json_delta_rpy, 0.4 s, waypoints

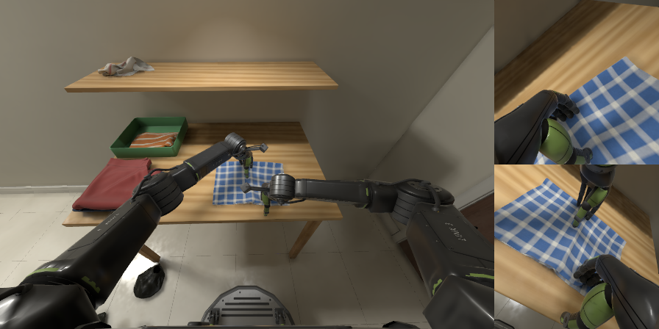R 441 -71 24, -18 7 -98, 98 0 -18, 60, tips 15 9 124, 21 84 126, 4 85 125, -13 85 121, -28 87 109. L 626 -9 24, -21 -9 -97, -97 18 19, 61, tips 15 -9 124, 21 -84 125, 4 -84 126, -13 -85 122, -28 -87 109. Base. Head 0 46. Camera 103 -1 605, 70 0 -72, 0 -100 0

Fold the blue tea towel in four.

{"right": {"position": {"x": -6.8, "y": -4.6, "z": 0.0}, "rotation": {"roll": 0.0, "pitch": 0.1, "yaw": 0.0}, "grip": 0.62, "thumb": {"thumb_x": 0.1, "thumb_y": -0.4, "thumb_z": -0.1}, "index": {"index_x": 0.0, "index_y": 0.1, "index_z": -1.0}, "middle": {"middle_x": -0.2, "middle_y": -0.5, "middle_z": 0.0}, "ring": {"ring_x": -0.3, "ring_y": 0.7, "ring_z": -0.2}, "little": {"little_x": 0.8, "little_y": -0.2, "little_z": 0.5}}, "left": {"position": {"x": -1.1, "y": 0.4, "z": -3.6}, "rotation": {"roll": 0.1, "pitch": 0.5, "yaw": -0.1}, "grip": 0.66, "thumb": {"thumb_x": 0.1, "thumb_y": -0.1, "thumb_z": 0.0}, "index": {"index_x": 0.0, "index_y": 0.2, "index_z": 0.0}, "middle": {"middle_x": 0.0, "middle_y": -5.2, "middle_z": 1.3}, "ring": {"ring_x": 0.0, "ring_y": 0.6, "ring_z": -0.2}, "little": {"little_x": 0.1, "little_y": -0.2, "little_z": 0.0}}, "base": {"forward": -0.1, "left": -0.1, "turn_left": 0.0}}
